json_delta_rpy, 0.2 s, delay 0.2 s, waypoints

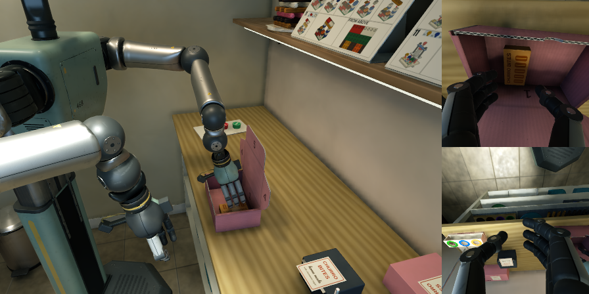R 428 -339 205, 24 9 -97, -34 94 1, 26, tips 0 -23 145, 23 21 147, 0 21 147, -23 21 146. L 577 -1 90, 26 8 -96, -27 96 0, 66, tips 0 44 145, 23 -39 147, 0 -39 147, -23 -39 146. Base. Camera 591 -771 730, -7 86 -50, 100 8 0

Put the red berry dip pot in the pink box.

{"right": {"position": {"x": -0.1, "y": 0.7, "z": 0.2}, "grip": 0.20, "thumb": {"thumb_x": 0.0, "thumb_y": 0.0, "thumb_z": -0.1}, "index": {"index_x": 0.0, "index_y": -0.6, "index_z": 0.0}, "middle": {"middle_x": 0.0, "middle_y": -0.6, "middle_z": 0.0}, "ring": {"ring_x": 0.0, "ring_y": 0.0, "ring_z": -0.1}}, "left": {"position": {"x": -8.5, "y": 35.3, "z": 38.6}, "rotation": {"roll": 0.2, "pitch": 0.2, "yaw": 0.1}, "grip": 0.65, "thumb": {"thumb_x": 0.0, "thumb_y": 7.0, "thumb_z": -0.1}, "index": {"index_x": 0.0, "index_y": -8.9, "index_z": -0.1}, "middle": {"middle_x": 0.0, "middle_y": -9.4, "middle_z": 0.0}, "ring": {"ring_x": 0.0, "ring_y": -9.9, "ring_z": -0.1}}, "base": {"forward": 0.3, "left": -0.6, "turn_left": 0.0}}
